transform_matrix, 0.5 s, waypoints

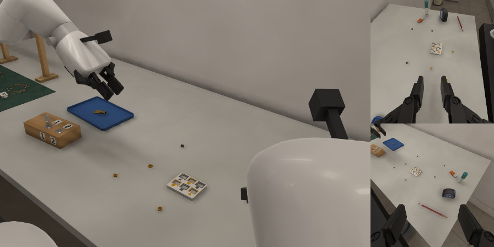R 353 -327 274, 58 56 -59, 70 -72 -1, 89. L 463 221 203, 19 -74 -64, -96 -27 3, 32. Camera 9 -445 556, 64 58 -50, 68 -73 2
right matrix: 0.427 0.697 0.576 0.353 0.409 -0.717 0.564 -0.327 0.806 -0.005 -0.592 0.274; gripper: 0.089
left matrix: 0.192 -0.963 0.192 0.463 -0.611 -0.270 -0.744 0.221 0.768 0.026 -0.640 0.203; gripper: 0.032

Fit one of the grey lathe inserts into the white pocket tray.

right matrix: 0.427 0.698 0.575 0.353 0.409 -0.717 0.565 -0.328 0.806 -0.006 -0.592 0.274
left matrix: 0.316 -0.883 0.347 0.597 -0.592 -0.469 -0.655 0.164 0.742 0.001 -0.671 0.058; gripper: 0.030
